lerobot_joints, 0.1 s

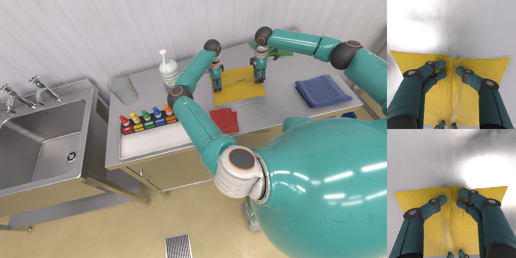R joints 86 24 -63 59 78 -92 -125, 559 -40 917, 0 1 -100, -100 8 0, 19, tips 0 -18 145, 12 20 146, -12 17 147. L joints 84 42 -69 66 -94 88 37, 573 173 917, 0 0 -100, 100 -6 0, 18, tips 0 17 145, 12 -19 146, -12 -17 146. Torso joints 483. Base. Camera -114 290 1665, 53 6 -85, -18 -97 -18
{"right_j1.pos": 86.3, "right_j2.pos": 24.1, "right_j3.pos": -63.2, "right_j4.pos": 58.9, "right_j5.pos": 78.2, "right_j6.pos": -92.1, "right_j7.pos": -125.3, "right_grip.pos": 15, "right_thumb_x.pos": 0.0, "right_thumb_y.pos": -18.4, "right_thumb_z.pos": 145.3, "right_index_x.pos": 11.5, "right_index_y.pos": 19.7, "right_index_z.pos": 146.1, "right_middle_x.pos": -11.5, "right_middle_y.pos": 16.8, "right_middle_z.pos": 146.7, "left_j1.pos": 84.4, "left_j2.pos": 41.8, "left_j3.pos": -68.9, "left_j4.pos": 66.2, "left_j5.pos": -94.2, "left_j6.pos": 87.7, "left_j7.pos": 37.4, "left_grip.pos": 14, "left_thumb_x.pos": 0.0, "left_thumb_y.pos": 17.1, "left_thumb_z.pos": 145.2, "left_index_x.pos": 11.5, "left_index_y.pos": -18.6, "left_index_z.pos": 146.2, "left_middle_x.pos": -11.5, "left_middle_y.pos": -16.8, "left_middle_z.pos": 146.4, "t1.pos": 483.2, "forward.pos": 0.0, "left.pos": 0.0, "turn_left.pos": 0.0}

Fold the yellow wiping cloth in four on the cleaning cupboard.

{"right_j1.pos": 86.3, "right_j2.pos": 24.0, "right_j3.pos": -63.3, "right_j4.pos": 58.6, "right_j5.pos": 78.2, "right_j6.pos": -92.0, "right_j7.pos": -125.5, "right_grip.pos": 9, "right_thumb_x.pos": 0.0, "right_thumb_y.pos": -13.4, "right_thumb_z.pos": 145.3, "right_index_x.pos": 11.5, "right_index_y.pos": 16.5, "right_index_z.pos": 146.4, "right_middle_x.pos": -11.5, "right_middle_y.pos": 11.8, "right_middle_z.pos": 146.7, "left_j1.pos": 84.3, "left_j2.pos": 41.7, "left_j3.pos": -69.0, "left_j4.pos": 66.2, "left_j5.pos": -94.2, "left_j6.pos": 87.6, "left_j7.pos": 37.4, "left_grip.pos": 8, "left_thumb_x.pos": 0.0, "left_thumb_y.pos": 13.1, "left_thumb_z.pos": 145.2, "left_index_x.pos": 11.5, "left_index_y.pos": -14.6, "left_index_z.pos": 146.2, "left_middle_x.pos": -11.5, "left_middle_y.pos": -12.8, "left_middle_z.pos": 146.4, "t1.pos": 482.8, "forward.pos": 0.0, "left.pos": -0.1, "turn_left.pos": 0.0}
